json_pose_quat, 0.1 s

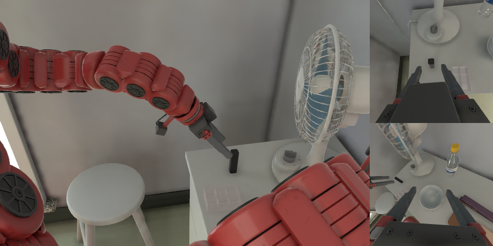R 657 -130 250, 44 52 -73, 54 -80 -25, 80. L 579 199 97, 60 2 -80, 2 -100 0, 52. Camera 366 -443 689, 14 78 -61, 98 -18 0
{"right": {"position": [0.657, -0.130, 0.250], "rotation": [0.213, -0.902, -0.231, -0.297], "gripper": 0.080}, "left": {"position": [0.579, 0.199, 0.097], "rotation": [0.005, -0.949, -0.009, -0.316], "gripper": 0.052}}

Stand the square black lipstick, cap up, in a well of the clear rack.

{"right": {"rotation": [0.213, -0.901, -0.231, -0.298]}, "left": {"position": [0.600, 0.198, 0.071], "rotation": [0.005, -0.948, -0.010, -0.319]}}
